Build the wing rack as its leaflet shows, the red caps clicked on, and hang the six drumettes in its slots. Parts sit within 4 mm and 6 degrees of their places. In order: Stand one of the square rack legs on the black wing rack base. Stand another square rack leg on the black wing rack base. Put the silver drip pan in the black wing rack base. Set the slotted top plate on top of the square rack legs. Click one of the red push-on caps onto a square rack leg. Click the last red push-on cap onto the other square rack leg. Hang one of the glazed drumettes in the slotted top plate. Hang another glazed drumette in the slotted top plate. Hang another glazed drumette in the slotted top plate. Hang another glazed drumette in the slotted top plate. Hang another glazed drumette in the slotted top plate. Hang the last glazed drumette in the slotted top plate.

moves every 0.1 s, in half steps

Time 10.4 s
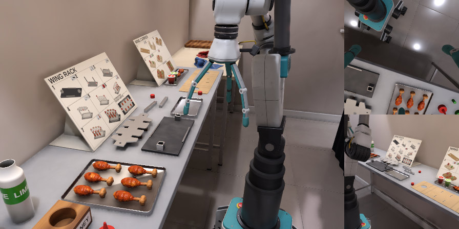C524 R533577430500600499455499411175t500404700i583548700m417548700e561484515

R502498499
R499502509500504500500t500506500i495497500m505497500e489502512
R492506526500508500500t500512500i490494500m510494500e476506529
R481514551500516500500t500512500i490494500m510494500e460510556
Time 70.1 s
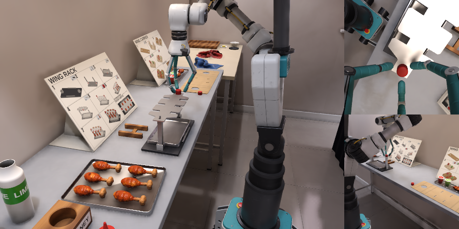C524 R507593522500600500404500529040t500474700i523513699m477513699e554509599

R537460589i501501500e579506570
R553488632t500499500e606528601
R562518656e624550616
R566546663e629572617
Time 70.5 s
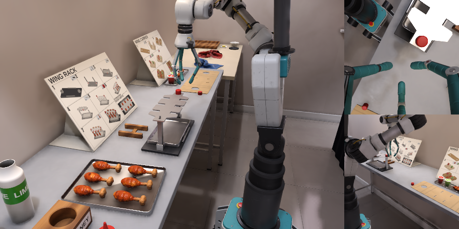C524 R515592542500600500404500529042t500473700i524514699m477513699e568511612

R564562664e634584609
R566572661
R565576660
R565576660
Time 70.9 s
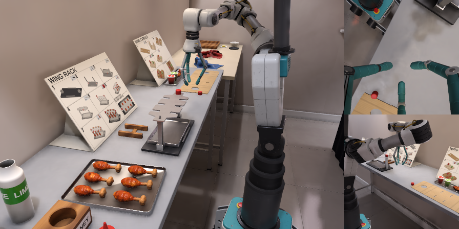C524 R525603568500600499404500529042t500472700i524514699m477513699e590525628

R565576660e652612556
R566574662e655606538
R564574658e647598522
R557564635
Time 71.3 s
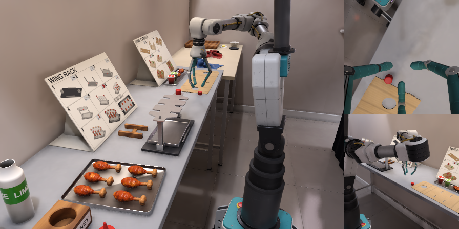C524 R535615594500600499404500529042t500472700i524514699m476513699e614542636

R545552607
R528530564
R515514531
R505502509
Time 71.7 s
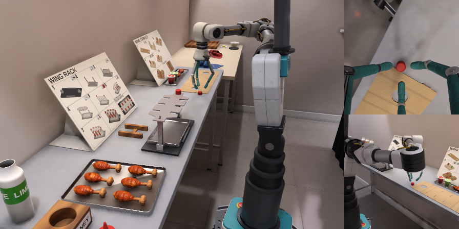C524 R539621605500600500404500529042t500472700i524514699m476513699e625551636

hold
hold
hold
R501520497
R503542497
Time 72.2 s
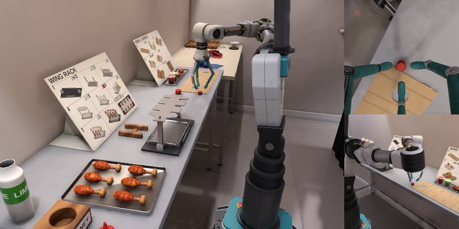C524 R539622605500600500404500529042t500472700i524514699m476513699e626551636

R504552499
R503544497t500503500i498499500m501499501
R501526497t500505500i496498500m503498501
R501514496t500505500m504498500
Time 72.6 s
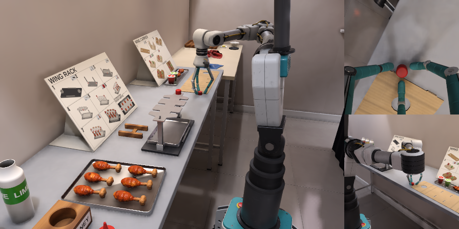C524 R540629606500600500404500529036t500476700i521512699m478512700e626553636

Rt500505500i496498500m505497500
R501500497t500505500i496498500m505497500
Rt500505500i496498500
Rt500505500i496498500m505498500
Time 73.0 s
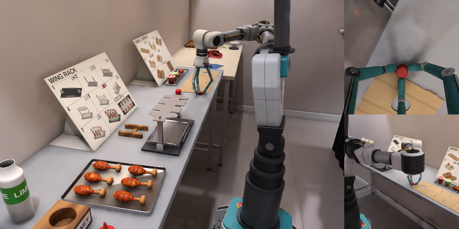C524 R540629606500600500404500529025t500482700i517510699m483510700e626554636

Rt500505500i496497500m505497500
Rt500500499i501500500m505497500
Rt500502500i499499500m501499500
Rt500508497i491494496m507496497
